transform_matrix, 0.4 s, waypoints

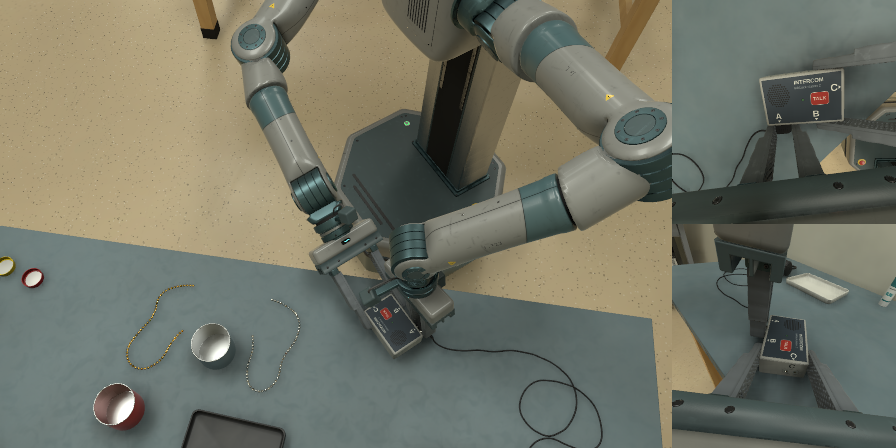R 504 499 22, -3 88 -47, 100 4 0, 65. L 455 558 28, -8 16 -98, 5 -99 -16, 23. Camera 751 792 1089, -22 -41 -88, -86 51 -2
right matrix: -0.018 0.999 -0.035 0.504 0.469 0.039 0.883 0.499 0.883 -0.001 -0.469 0.022; gripper: 0.065
left matrix: 0.996 0.049 -0.075 0.455 0.061 -0.985 0.160 0.558 -0.066 -0.164 -0.984 0.028; gripper: 0.023

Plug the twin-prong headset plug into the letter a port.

right matrix: -0.017 0.999 -0.035 0.504 0.469 0.039 0.882 0.499 0.883 -0.002 -0.470 0.022; gripper: 0.055
left matrix: 0.997 0.052 -0.058 0.454 0.060 -0.986 0.156 0.559 -0.049 -0.159 -0.986 0.029; gripper: 0.038
